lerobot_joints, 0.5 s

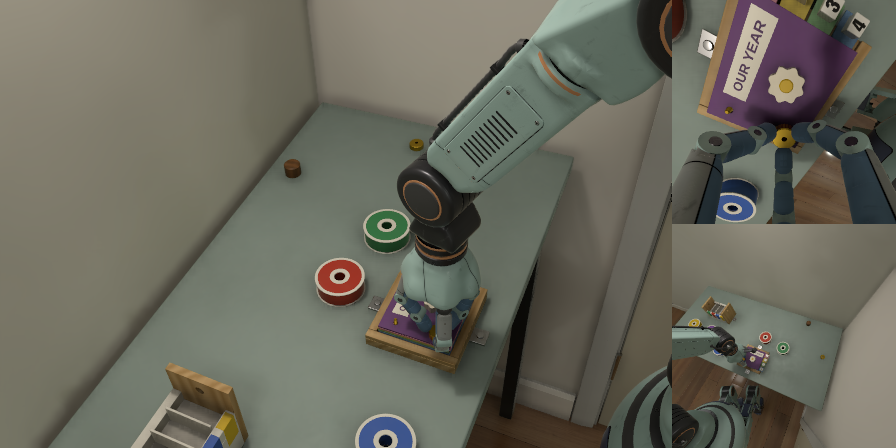R joints 30 1 138 11 32 167, 243 -150 51, 0 0 -100, -90 44 0, 18, tips 0 -17 146, 15 8 145, -15 8 146. Torso joints 168. Base. Camera 283 425 816, 9 -70 -70, -100 -5 -8
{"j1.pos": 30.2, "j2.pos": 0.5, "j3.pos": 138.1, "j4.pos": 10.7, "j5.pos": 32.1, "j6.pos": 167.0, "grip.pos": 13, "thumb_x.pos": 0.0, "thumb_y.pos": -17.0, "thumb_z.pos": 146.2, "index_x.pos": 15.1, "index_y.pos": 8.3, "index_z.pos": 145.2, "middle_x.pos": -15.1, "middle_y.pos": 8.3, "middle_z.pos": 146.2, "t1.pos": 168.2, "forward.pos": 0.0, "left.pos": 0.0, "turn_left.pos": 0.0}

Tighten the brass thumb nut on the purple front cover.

{"j1.pos": 29.9, "j2.pos": 0.7, "j3.pos": 138.2, "j4.pos": 10.0, "j5.pos": 31.7, "j6.pos": 147.5, "grip.pos": 20, "thumb_x.pos": 0.0, "thumb_y.pos": -22.5, "thumb_z.pos": 146.3, "index_x.pos": 20.1, "index_y.pos": 10.5, "index_z.pos": 145.5, "middle_x.pos": -19.0, "middle_y.pos": 10.5, "middle_z.pos": 146.6, "t1.pos": 168.2, "forward.pos": 0.0, "left.pos": 0.0, "turn_left.pos": 0.0}
